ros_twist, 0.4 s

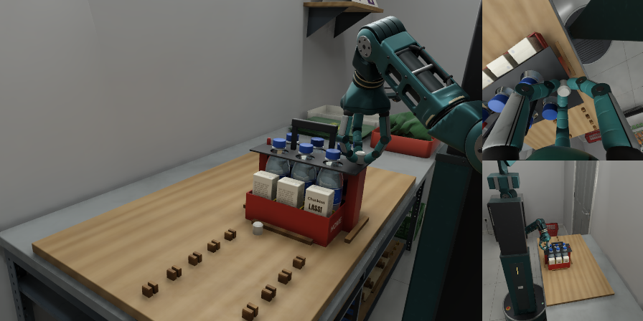R -64 -258 199, -2 4 -100, 85 53 0, 14, tips 0 -13 152, 15 9 152, -13 8 151. Base. Camera 689 -18 434, -76 -56 -32, -60 80 3

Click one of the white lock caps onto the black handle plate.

twist: {linear: {x: -0.001, y: 0.000, z: -0.028}, angular: {x: 0.00, y: 0.00, z: 0.00}}
gripper: {position: 0.015}
thumb: {thumb_x: 0.000, thumb_y: 0.007, thumb_z: -0.005}
index: {index_x: -0.009, index_y: -0.004, index_z: -0.013}
middle: {middle_x: 0.008, middle_y: -0.002, middle_z: -0.009}
cmd_vel: {linear: {x: 0.000, y: 0.000}, angular: {z: 0.000}}
